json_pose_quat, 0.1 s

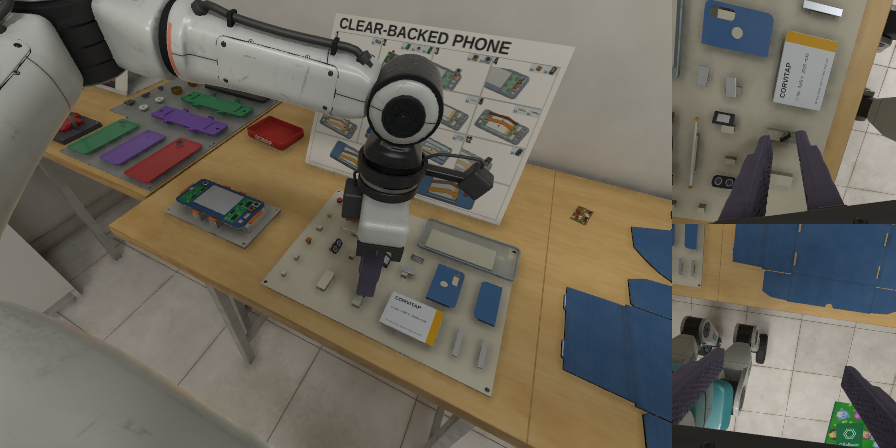R 279 -305 1199, 0 0 -100, 0 -100 0, 128. L 399 125 900, -5 5 -100, -94 -35 3, 26. Base. Head 28 46. Camera 141 38 1286, 61 33 -72, 47 -88 0
{"right": {"position": [0.279, -0.305, 1.199], "rotation": [0.000, 1.000, 0.000, 0.000], "gripper": 0.128}, "left": {"position": [0.399, 0.125, 0.900], "rotation": [0.005, -0.820, 0.572, 0.033], "gripper": 0.026}, "base": [0.000, 0.000, 0.000], "head": [0.489, 0.801]}

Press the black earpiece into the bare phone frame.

{"right": {"position": [0.279, -0.304, 1.199]}, "left": {"position": [0.400, 0.123, 0.897], "rotation": [0.010, -0.857, 0.513, 0.044]}}
